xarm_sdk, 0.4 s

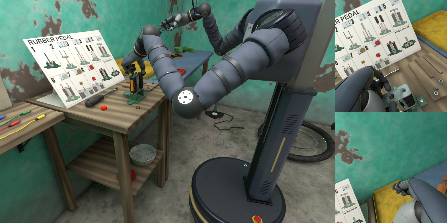R 512 -286 1089, 65 50 -57, 64 -76 7, 96, tips 15 -12 123, 21 106 124, 4 106 125, -13 107 122, -28 104 102. L 569 71 914, -5 -26 -96, -98 20 -1, 11, tips 17 -28 106, 17 -65 108, 6 -45 63, -10 -43 56, -22 -42 51. Base. Camera 271 870 1190, 16 -86 -48, -98 -20 3
right.set_servo_cartesian([511.5, -286.3, 1089.2, 172.9, -54.9, 45.8])
right.set_gripper_position(850)
right.move_thumb(14.9, -12.0, 123.1)
right.move_index(21.1, 105.7, 124.2)
right.move_middle(3.9, 106.3, 125.3)
right.move_ring(-12.5, 106.7, 121.6)
right.move_little(-28.2, 104.4, 102.2)
left.set_servo_cartesian([569.3, 71.4, 914.1, -179.7, -15.3, -101.8])
left.set_gripper_position(101)
left.move_thumb(17.1, -28.3, 106.5)
left.move_index(17.4, -64.9, 108.1)
left.move_middle(6.3, -44.5, 63.0)
left.move_ring(-9.9, -43.2, 55.7)
left.move_little(-21.9, -42.0, 50.9)
base.move(0.0, 0.0, 0.0)

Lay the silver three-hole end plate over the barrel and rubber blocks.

right.set_servo_cartesian([511.6, -286.2, 1089.1, 172.9, -54.9, 45.8])
left.set_servo_cartesian([569.1, 71.5, 913.7, -179.5, -15.3, -101.8])
left.set_gripper_position(131)
left.move_thumb(17.2, -25.3, 107.1)
left.move_index(17.6, -67.4, 108.2)
left.move_middle(6.3, -44.6, 63.0)
left.move_ring(-10.0, -43.5, 55.5)
left.move_little(-21.3, -41.2, 51.6)
base.move(0.2, 0.0, 0.0)
